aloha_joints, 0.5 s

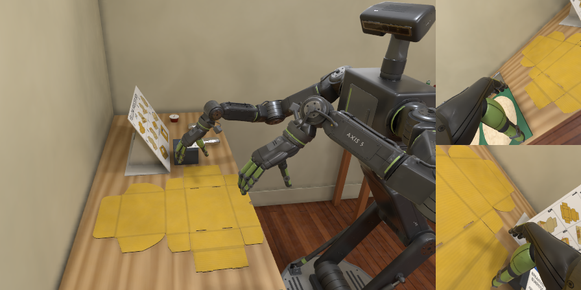R joints 48 29 -34 72 35 -73 6, 627 -272 882, -7 -12 -99, 98 18 -10, 96, tips 15 -12 123, 21 106 124, 4 106 125, -13 107 122, -28 104 102. L joints 87 61 -69 117 68 -86 49, 483 254 1097, -3 4 -100, -100 6 3, 96, tips 15 12 123, 21 -106 124, 4 -106 125, -13 -107 122, -28 -104 102. Torso joints 455. Base. Camera 714 904 1565, -14 -87 -47, -99 15 2
[1.510, 1.067, -1.200, 2.036, 1.191, -1.496, 0.847, 1.00, 0.015, 0.012, 0.123, 0.021, -0.106, 0.124, 0.004, -0.106, 0.125, -0.013, -0.107, 0.122, -0.028, -0.104, 0.102, 0.834, 0.500, -0.587, 1.255, 0.604, -1.269, 0.105, 1.00, 0.015, -0.012, 0.123, 0.021, 0.106, 0.124, 0.004, 0.106, 0.125, -0.013, 0.107, 0.122, -0.028, 0.104, 0.102, 0.455, 0.000, 0.000, 0.000]

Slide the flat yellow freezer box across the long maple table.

[1.396, 0.894, -1.350, 1.782, 1.021, -1.284, 0.770, 1.00, 0.015, 0.012, 0.123, 0.021, -0.106, 0.124, 0.004, -0.106, 0.125, -0.013, -0.107, 0.122, -0.028, -0.104, 0.102, 0.828, 0.495, -0.588, 1.240, 0.597, -1.247, 0.101, 1.00, 0.015, -0.012, 0.123, 0.021, 0.106, 0.124, 0.004, 0.106, 0.125, -0.013, 0.107, 0.122, -0.028, 0.104, 0.102, 0.452, 0.000, 0.000, 0.000]
